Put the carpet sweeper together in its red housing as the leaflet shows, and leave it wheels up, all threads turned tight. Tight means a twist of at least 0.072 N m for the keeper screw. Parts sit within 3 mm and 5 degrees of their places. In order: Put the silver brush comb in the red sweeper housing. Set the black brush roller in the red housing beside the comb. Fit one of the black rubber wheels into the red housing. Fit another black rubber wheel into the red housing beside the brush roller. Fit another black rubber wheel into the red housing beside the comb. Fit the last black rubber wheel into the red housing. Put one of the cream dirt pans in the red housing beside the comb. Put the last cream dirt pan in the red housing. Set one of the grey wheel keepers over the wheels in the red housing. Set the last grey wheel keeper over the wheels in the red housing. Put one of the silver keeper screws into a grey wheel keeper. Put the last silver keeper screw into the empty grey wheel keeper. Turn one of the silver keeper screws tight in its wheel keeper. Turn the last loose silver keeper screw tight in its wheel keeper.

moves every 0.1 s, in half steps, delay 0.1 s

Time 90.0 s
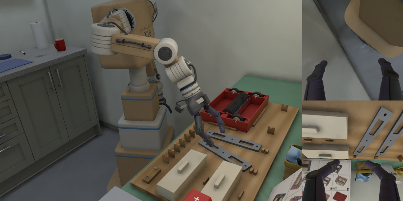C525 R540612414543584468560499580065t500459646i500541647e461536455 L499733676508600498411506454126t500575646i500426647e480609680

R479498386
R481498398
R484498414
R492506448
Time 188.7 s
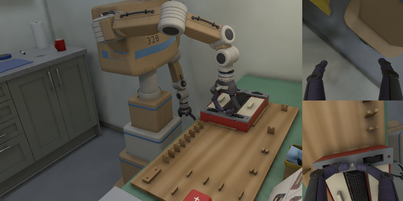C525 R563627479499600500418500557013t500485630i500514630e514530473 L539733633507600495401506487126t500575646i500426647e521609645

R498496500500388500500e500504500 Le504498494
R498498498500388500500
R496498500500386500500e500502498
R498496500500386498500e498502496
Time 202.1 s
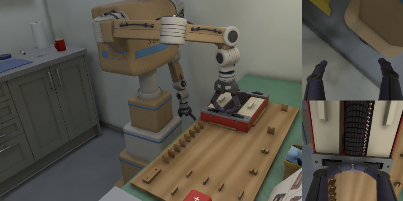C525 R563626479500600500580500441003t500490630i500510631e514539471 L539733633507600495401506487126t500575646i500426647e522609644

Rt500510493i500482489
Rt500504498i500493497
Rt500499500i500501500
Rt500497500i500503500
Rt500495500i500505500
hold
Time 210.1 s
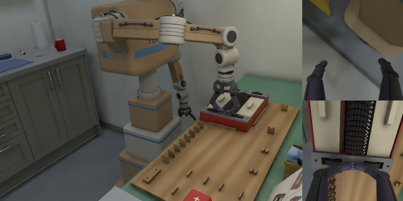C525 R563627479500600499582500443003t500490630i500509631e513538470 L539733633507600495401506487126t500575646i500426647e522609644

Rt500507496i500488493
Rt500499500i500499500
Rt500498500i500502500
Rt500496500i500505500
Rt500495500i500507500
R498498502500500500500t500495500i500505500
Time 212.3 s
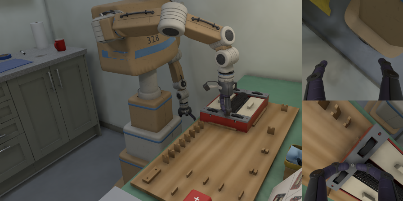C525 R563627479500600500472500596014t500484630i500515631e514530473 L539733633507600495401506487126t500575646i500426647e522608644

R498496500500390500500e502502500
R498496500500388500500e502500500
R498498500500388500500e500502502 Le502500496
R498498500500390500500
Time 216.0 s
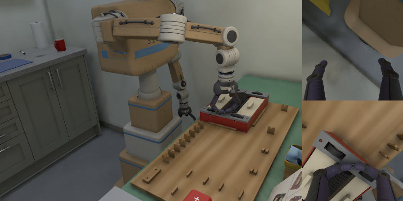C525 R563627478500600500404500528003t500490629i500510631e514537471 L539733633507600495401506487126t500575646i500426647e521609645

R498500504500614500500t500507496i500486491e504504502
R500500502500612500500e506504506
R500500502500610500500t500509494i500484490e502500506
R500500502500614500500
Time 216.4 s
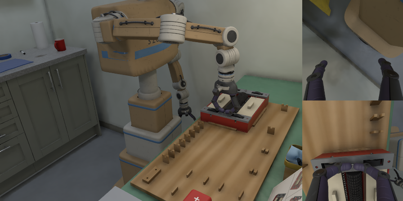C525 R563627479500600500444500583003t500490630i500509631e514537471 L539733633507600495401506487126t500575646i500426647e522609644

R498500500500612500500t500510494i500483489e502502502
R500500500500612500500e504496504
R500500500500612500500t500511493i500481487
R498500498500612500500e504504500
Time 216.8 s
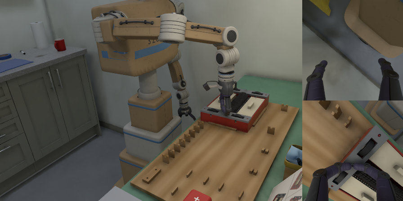C525 R563627479500600500519500598003t500490630i500509631e514537471 L539733633507600495401506487126t500575646i500426647e521609644

R498500498500612500500t500512492i500480486e502500502
R498500498498612500500e502498504
R498500496498612500500t500513492i500479485e500502504
R498502496500614500500t500514491i500478484e502504502
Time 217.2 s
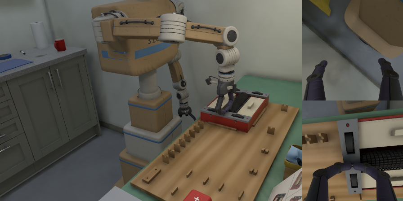C525 R563627479500600500584500555003t500490630i500509631e514537471 L539733633507600495401506487126t500575646i500426647e521609644

R496500496500612500500e500502500
R496500496500612500500i500477483e498502500
R496502496498612500500e502504502
R496502496498612500500
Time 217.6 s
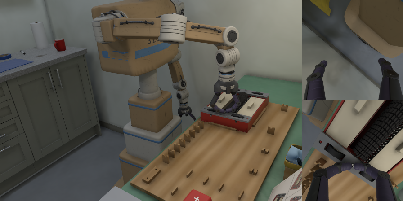C525 R563627479500600500598500479003t500490630i500509631e514537471 L539733633507600495401506487126t500575646i500426647e521609644

R494500496500588500500
R494500496500546500500
hold
hold
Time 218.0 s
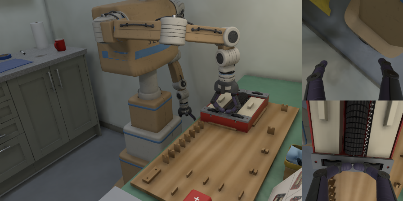C525 R563627479500600500582500442003t500490630i500509631e514539471 L539733633507600495401506487126t500575646i500426647e521609645

hold
Rt500507495i500487492
Rt500499500i500499500
Rt500498500i500502500
Rt500496500i500505500
Rt500494500i500506500
Rt500496500i500505500
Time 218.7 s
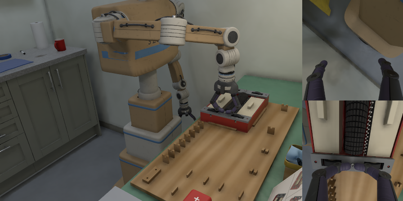C525 R563627479500600500582500442010t500486630i500513631e514539471 L539733633507600495401506487126t500575646i500426647e521609645

Ri500502500
hold
R498498500500476500500
R496498500500434500500t500501500e502484504
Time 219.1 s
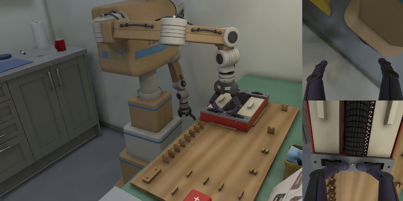C525 R563627479500600500588500452014t500484630i500515631e514539471 L539733633507600495401506487126t500575646i500426647e521609645

R496498500500402500500
R496498500500390500500
R498498502502388500500
R498496500502388500500
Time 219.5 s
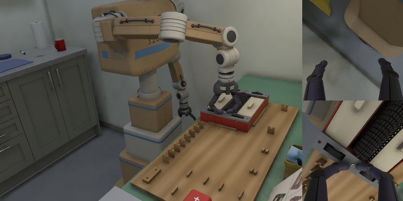C525 R563627479500600500596500527013t500485630i500515631e514535472 L539733633507600495401506487126t500575646i500426647e521609644

R498498500500388500500e504474510
R496498498500388500500 Le502500498
R494498502500390500500e502484506
R496500502500390500500e502498500
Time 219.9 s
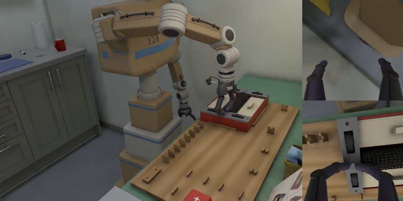C525 R563627479500600500549500587012t500485630i500513630e514530473 L539733633507600495401506487126t500575646i500426647e521609644

R498502500500390500500e502506500
R498500500500390500500
R496498500500390500500e500502500
R496496500500388500500e500506500 Le502500500
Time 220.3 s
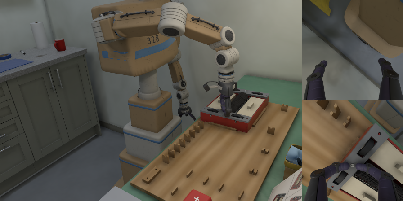C525 R563627479500600500474500596013t500485630i500515631e514530473 L539733633507600495401506487126t500575646i500426647e521609645

R496498500500388500500e500510500
R498498500500388500500 Le504498494
R496498500500388500500e502500504
R498496500500388500500e502502498
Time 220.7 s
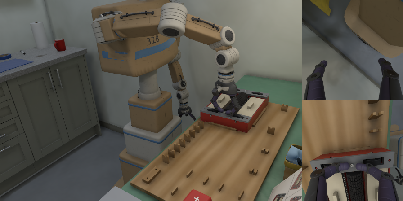C525 R563627479499600500413499549013t500485630i500515631e515530473 L539733633507600495401506487126t500575646i500426647e521609644

R496500500500390500500
R498498500500390498500e500502500
R496496500500388498500e498504498
R496498498500388500500e500504496
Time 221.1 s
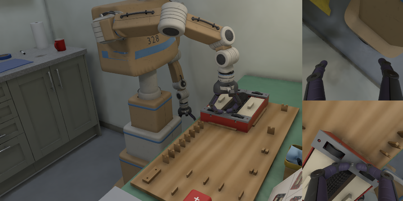C525 R563627479500600500402500482013t500485630i500515631e514530473 L539733633507600495401506487126t500575646i500426647e521609644

R496498500500388500500e502500506
R498498500500388500500e502502500
R496498502500388500500e502500504
R496500502500388500500t500498501e502500504
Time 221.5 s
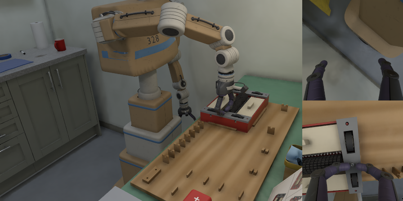C525 R563627479500600500442500418012t500487629i500515631e514530473 L539733633507600495401506487126t500575646i500426647e521609644

R496500502500386500500e502502506
R498500500500390500500t500498501
R498498500500412500500
R498496500500454500500
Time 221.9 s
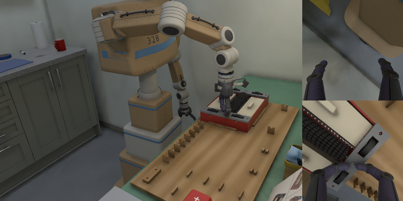C525 R563627479500600500513500401014t500484630i500515631e515528474 L539733633507600495401506487126t500575646i500426647e522609644

hold
Rt500501500
hold
R496498500t500506500i500495500
hold
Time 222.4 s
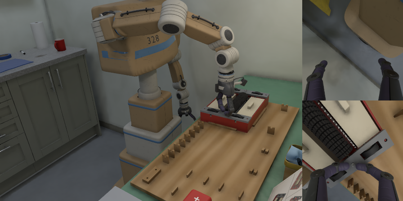C525 R563627479500600500519500402009t500487630i500513631e515528474 L539733633507600495401506487126t500575646i500426647e522609644

Ri500495500
Rt500504500i500499500
Rt500499499i500499499
Rt500502498i500494497
R498498498500524500500
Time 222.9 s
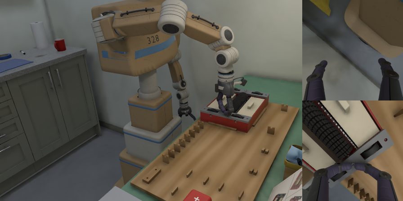C525 R563627479500600500518500402004t500490629i500511631e515528474 L539733633507600495401506487126t500575646i500426647e522609644

R498498500500566500500
R498498500500598500500
R498500500500610498500
R496500500500612500500t500503498i500494497
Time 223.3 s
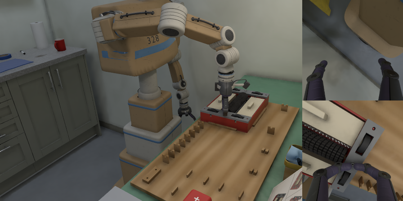C525 R563627479500600500462500408003t500490630i500510630e514531472 L539733633507600495401506487126t500575646i500426647e522609644

R496500500500614500500t500504498i500493497
R496500500500612500500
R496500498498612500500t500505497i500492496
R496500498500610500500
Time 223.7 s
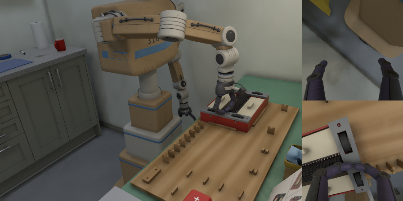C525 R563627479500600500404500472003t500490630i500509631e514536471 L539733633507600495401506487126t500575646i500426647e522609644

R496500498500614500500t500506496i500491494e502508502
R496500498500612500500 Le500500500
R496500498500610502500t500507496i500489494e506504506
R494500498500612502500t500508495i500488493e502502506
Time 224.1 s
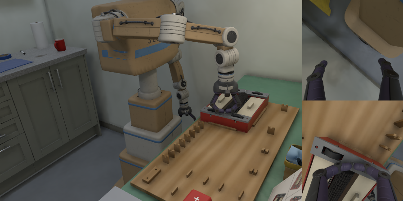C525 R563627479500600500409500540003t500490629i500510630e514538471 L539733633507600495401506487126t500575646i500426647e521609644

R494500498500610500500e502496502
R494500498500610500500t500509494i500487492e500498500 Le504500496
R494500498500610500500
R492500498500614500500t500510494i500485491e502504500
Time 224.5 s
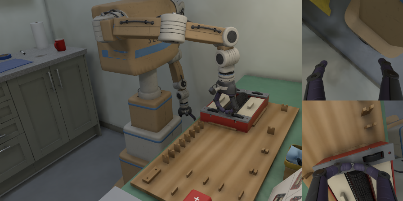C525 R563627479500600500464500593003t500490629i500509630e514538471 L539733633507600495401506487126t500575646i500426647e521609644

R492500498500612500500e502500502 Le502500500
R494500498500610502500t500511493i500484490e504498506
R494500500500610500500t500511493i500483489e504502500
R494500500500612500500
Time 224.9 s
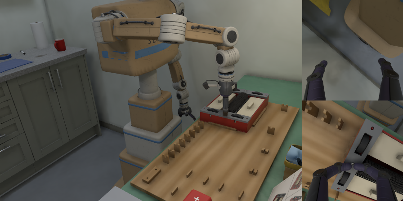C525 R563627479500600500549500587003t500490630i500509631e514537471 L539733633507600495401506487126t500575646i500426647e521609644

R494502500500612500500t500512492i500482488e498502502
R496502500500614500500i500481487
R496502500500612502500e504498508
R496502500500612500500t500513491i500479486
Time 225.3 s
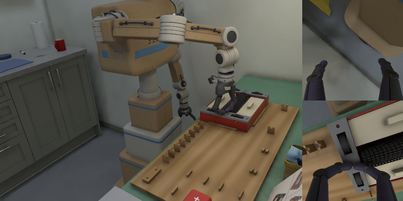C525 R563627479500600500594500535003t500490630i500510631e514538471 L539733633507600495401506487126t500575646i500426647e522608644

R496502500500612500500e502496502
R496502500500610500500t500514490i500478485
R496502500500612500500
R496502500500588500500
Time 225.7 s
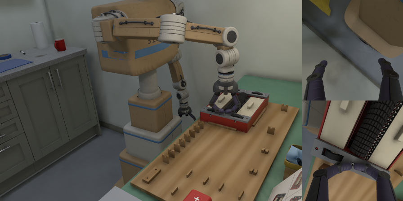C525 R563627479500600500587500450003t500490630i500510631e514539471 L539733633507600495401506487126t500575646i500426647e522608644

R496502500500544500500
R498502500500514500500
hold
hold
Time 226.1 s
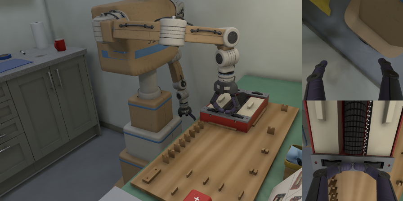C525 R563627479500600500580500439003t500490630i500509630e514540471 L539733633507600495401506487126t500575646i500426647e522608644

Rt500507495i500488493
Rt500500501i500499500
Rt500498500i500502500
Rt500496500i500505500
Rt500495500
hold
Ri500503501
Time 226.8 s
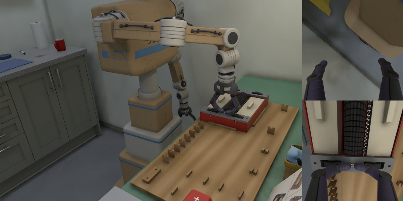C525 R563627479500600500580500440010t500486629i500513630e514540471 L539733633507600495401506487126t500575646i500426647e522608644

Rt500498500i500503501
R496496500500474500500
R496498500500430500500t500499500e502480504
R498498500500396500500t500501500
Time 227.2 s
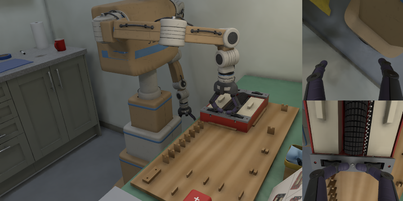C525 R563627479500600500586500450014t500484629i500515630e514539471 L539733633507600495401506487126t500575646i500426647e522608644

R498498500500382500500
R498498502500384500500i500501501
R496498500500384500500
R496498500500382500500
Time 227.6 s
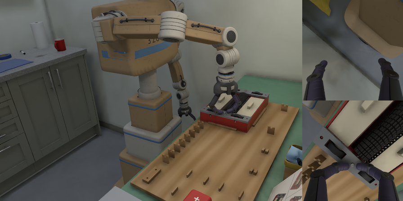C525 R563627479500600500596500528013t500485629i500515630e514534472 L539733633507600495401506487126t500575646i500426647e522608644

R496498500502380500500
R496500502502382500500
R496502502500382500500i500502502e502496508
R498502500498384500500i500502503e504502506
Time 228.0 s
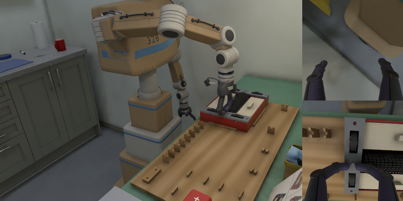C525 R563627479500600500533500594012t500485629i500514630e514531472 L539733633507600495401506487126t500575646i500426647e522609644

R498500500498384500500e504502506
R498498500500384500500e502500506 Le502500498
R498498500500382500500e502502504
R496498500500384500500e502502502
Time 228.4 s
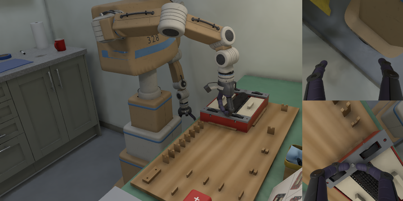C525 R563627479500600500463500593013t500485629i500515631e514530473 L539733633507600495401506487126t500575646i500426647e521609644

R496498500500382500500i500502501e502504502 Le500500500
R498500498500408500500
R498500498500452500500
hold
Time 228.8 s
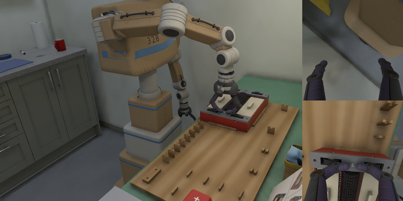C525 R563627479499600500411499546013t500485629i500515631e515530473 L539733633507600495401506487126t500575646i500426647e521609644

hold
R496498500
Ri500501501
hold
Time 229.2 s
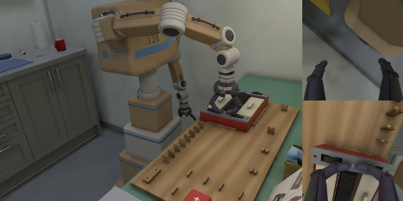C525 R563627479499600500410499544013t500485629i500515631e515530473 L539733633507600495401506487126t500575646i500426647e521609644

Rt500504501i500495500
hold
Rt500504500i500494499
Rt500504500i500494500
